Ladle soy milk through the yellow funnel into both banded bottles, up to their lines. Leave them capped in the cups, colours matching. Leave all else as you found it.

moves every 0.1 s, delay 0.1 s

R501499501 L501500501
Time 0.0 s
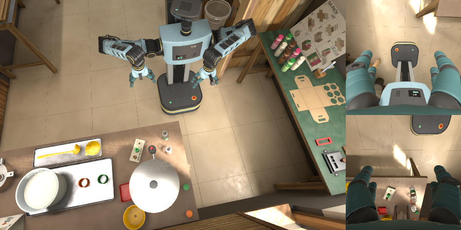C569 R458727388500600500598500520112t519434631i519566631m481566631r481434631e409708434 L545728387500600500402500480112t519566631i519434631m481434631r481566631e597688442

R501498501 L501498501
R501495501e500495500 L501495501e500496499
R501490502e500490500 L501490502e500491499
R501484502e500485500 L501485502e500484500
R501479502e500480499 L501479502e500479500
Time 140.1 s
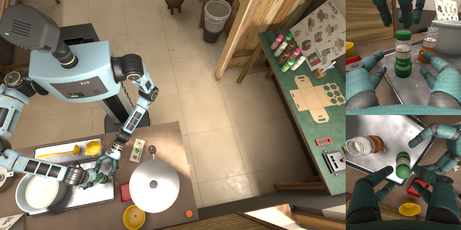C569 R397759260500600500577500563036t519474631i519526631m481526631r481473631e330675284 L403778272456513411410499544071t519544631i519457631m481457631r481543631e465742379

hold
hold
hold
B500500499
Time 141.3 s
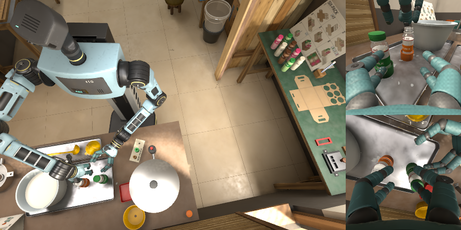C569 R381758266500600500590500544036t519474631i519526631m481526631r481473631e322675302 L392778279437512423423500564071t519544631i519457631m481457631r481543631e477741372

B495526432
B495523439
R500500500 B496519448
B497515460
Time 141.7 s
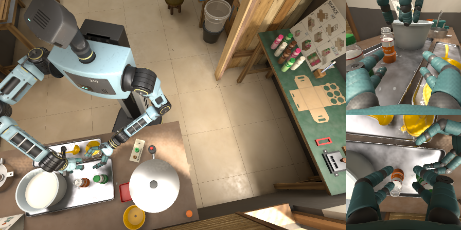C569 R370758275500600500597500526036t519474631i519526631m481526631r481473631e319675322 L383778285423512437437499578071t519544631i519457631m481457631r481543631e484741359

B498510475
B499504490
hold
hold
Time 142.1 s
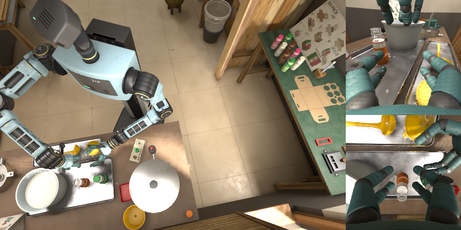C569 R366758278500600500598500519036t519474631i519526631m481526631r481473631e318675331 L380778287419512443442499581071t519544631i519457631m481457631r481543631e486741353

hold
hold
hold
L506499503500499500500
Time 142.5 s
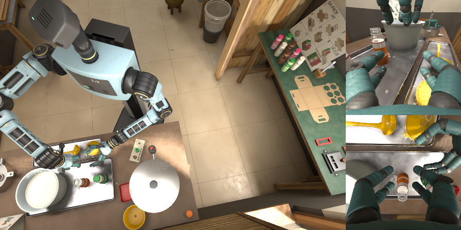C569 R366758278500600500598500519036t519474631i519526631m481526631r481473631e318675331 L380778287419512442442500581071t519544631i519457631m481457631r481543631e486741353

L512498507
L526496516501496499500
L540493524501494499500
L554492531502492498500
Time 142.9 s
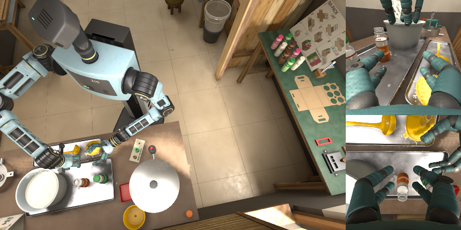C569 R366758277500600500598500519036t519474631i519526631m481526631r481473631e318675331 L385777290421513441440499580071t519544631i519457631m481457631r481543631e489740356

L562490535501491498500
L566490537501490498500
L567490538501490498500
L568490539502490498500
